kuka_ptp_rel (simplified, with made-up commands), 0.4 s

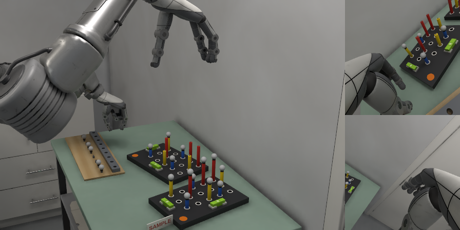R joints 65 91 -20 93 -91 96 -159, 538 -426 564, 0 0 -100, 100 0 0, 104, tips 9 -10 133, 25 112 135, 7 113 135, -11 113 131. L joints 25 61 -40 121 33 -66 51, 598 307 121, 1 0 -100, -99 14 -1, 14, tips 15 -29 134, 16 -72 136, 7 -46 80, -11 -43 71. Torso joints 830. Base. Camera 148 -1282 792, 37 86 -36, 92 -40 0

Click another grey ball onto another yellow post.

R: PTP_REL {A1 0.08, A2 -0.17, A3 -0.11, A4 -0.16, A5 -0.14, A6 0.02, A7 -0.07}
L: PTP_REL {A1 -14.79, A2 5.51, A3 3.27, A4 6.35, A5 -6.71, A6 6.90, A7 1.81}
